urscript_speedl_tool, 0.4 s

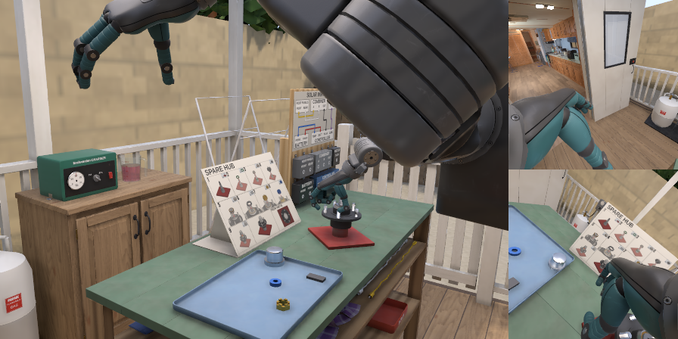R 238 402 1256, 0 100 0, -91 0 42, 35, tips 15 12 110, 15 81 111, 6 43 74, -10 40 66. L -174 -3 593, -28 88 39, 85 5 52, 96, tips 15 12 123, 21 -106 124, 4 -106 125, -13 -107 122. Base. Camera 1421, 0 21 98, 100 -2 0

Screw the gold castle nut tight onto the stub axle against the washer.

speedl(in_tool([0.225, 0.004, 0.050, 0.01, 0.00, -0.25]), a=5) # right
rq_move(161) # right
set_thumb([0.000, 0.000, 0.000]) # right
set_index([0.000, 0.000, 0.000]) # right
set_middle([0.000, 0.000, 0.000]) # right
set_ring([0.000, 0.000, 0.000]) # right
speedl(in_tool([0.000, 0.000, 0.000, 0.00, 0.00, 0.00]), a=5) # left
rq_move(0) # left
set_thumb([0.000, 0.000, 0.000]) # left
set_index([0.000, 0.000, 0.000]) # left
set_middle([0.000, 0.000, 0.000]) # left
set_ring([0.000, 0.000, 0.000]) # left
set_base([0.000, 0.000, 0.000])
